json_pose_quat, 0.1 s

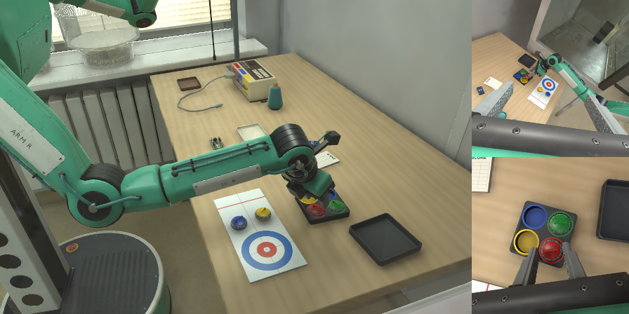R 737 -294 58, 40 23 -89, 51 -86 1, 37. L 527 75 504, 35 -82 -46, -83 -50 26, 110. Camera 476 -895 623, 10 82 -57, 99 -16 -5
{"right": {"position": [0.737, -0.294, 0.058], "rotation": [0.057, -0.936, -0.261, -0.229], "gripper": 0.037}, "left": {"position": [0.527, 0.075, 0.504], "rotation": [0.349, 0.774, -0.360, 0.387], "gripper": 0.110}}

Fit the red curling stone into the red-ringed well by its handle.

{"right": {"position": [0.731, -0.298, 0.090], "gripper": 0.077}, "left": {"rotation": [0.348, 0.774, -0.360, 0.387]}}
